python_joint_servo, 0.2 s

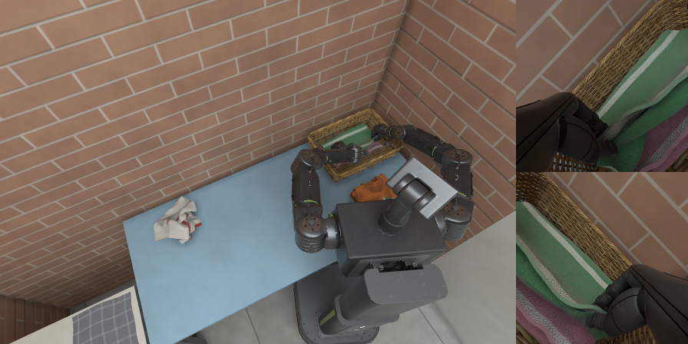R joints 71 38 -97 56 104 -21 -22, 681 -243 76, 14 7 -99, 87 47 15, 4, tips 14 26 106, 17 42 106, 4 44 106, -11 40 103, -24 40 92. L joints 78 -1 -114 66 38 -68 106, 606 -45 77, 14 3 -99, -96 -22 -15, 3, tips 13 -27 106, 18 -43 106, 2 -42 106, -10 -38 102, -23 -40 92. Torso joints 780. Base. Camera -235 327 1328, 53 3 -85, -6 -100 -7
right.servo_j([1.242, 0.659, -1.694, 0.981, 1.823, -0.374, -0.383])
right.gripper.move(0.004)
right.move_thumb(0.014, 0.026, 0.106)
right.move_index(0.017, 0.042, 0.106)
right.move_middle(0.004, 0.044, 0.106)
right.move_ring(-0.011, 0.040, 0.103)
right.move_little(-0.024, 0.040, 0.092)
left.servo_j([1.365, -0.022, -1.991, 1.160, 0.662, -1.181, 1.844])
left.gripper.move(0.003)
left.move_thumb(0.013, -0.027, 0.106)
left.move_index(0.018, -0.043, 0.106)
left.move_middle(0.002, -0.042, 0.106)
left.move_ring(-0.010, -0.038, 0.102)
left.move_little(-0.023, -0.040, 0.092)
torso.move(0.780)
base.move(0.000, 0.000, 0.000)

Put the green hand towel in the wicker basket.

right.servo_j([1.243, 0.655, -1.705, 0.975, 1.816, -0.398, -0.371])
right.gripper.move(0.000)
right.move_thumb(0.017, 0.058, 0.091)
right.move_index(0.016, 0.025, 0.097)
right.move_middle(0.004, 0.035, 0.101)
right.move_ring(-0.011, 0.039, 0.102)
right.move_little(-0.023, 0.040, 0.092)
left.servo_j([1.354, -0.023, -1.987, 1.160, 0.670, -1.180, 1.841])
left.gripper.move(0.000)
left.move_thumb(0.016, -0.060, 0.091)
left.move_index(0.016, -0.025, 0.097)
left.move_middle(0.004, -0.034, 0.102)
left.move_ring(-0.011, -0.038, 0.102)
